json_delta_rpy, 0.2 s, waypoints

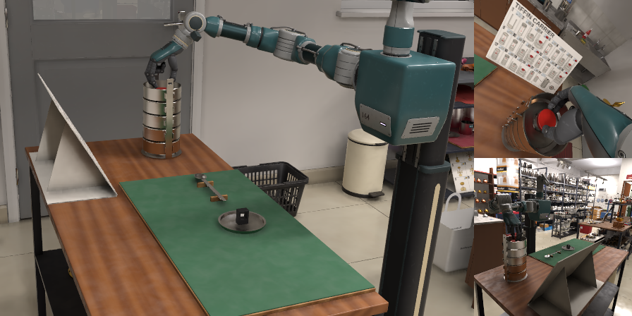R 480 -621 240, 0 0 -100, 99 -14 0, 34, tips 16 22 125, 24 71 126, 6 72 126, -10 40 66, -22 39 60. Base. Camera 1130 1317 737, -41 -85 -34, -91 42 5

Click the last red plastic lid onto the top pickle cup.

{"arm": {"position": {"x": 0.3, "y": 1.0, "z": 21.2}, "rotation": {"roll": -0.2, "pitch": -0.2, "yaw": 0.0}, "grip": 0.48, "thumb": {"thumb_x": -0.5, "thumb_y": -5.8, "thumb_z": -0.6}, "index": {"index_x": 0.0, "index_y": 5.1, "index_z": -0.5}, "middle": {"middle_x": 0.0, "middle_y": 4.7, "middle_z": -0.7}, "little": {"little_x": 0.4, "little_y": 0.1, "little_z": -0.6}}, "base": {"forward": 0.0, "left": -0.1, "turn_left": 0.0}}
